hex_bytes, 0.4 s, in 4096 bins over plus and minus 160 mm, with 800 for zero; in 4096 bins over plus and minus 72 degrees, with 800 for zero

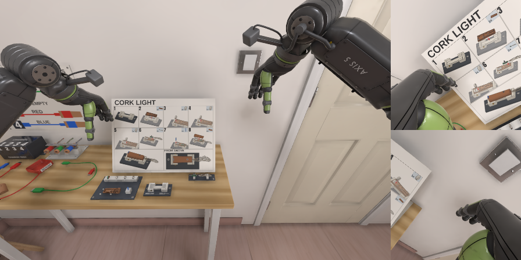R 193 167 440, 0 100 0, -2 0 100, 96, tips 15 -12 123, 21 106 124, 4 106 125, -13 107 122, -28 104 102. L -303 242 421, 0 100 0, 2 0 -100, 96, tips 15 12 123, 21 -106 124, 4 -106 125, -13 -107 122, -28 -104 102. Base. Camera 1275, 0 52 85, 100 0 0

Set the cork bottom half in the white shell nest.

8097F67FE7FF8048000008008008008008008008008008008008008008008008007F28058018017FC8000008008008008008008008008008008008008008008008008206967D8
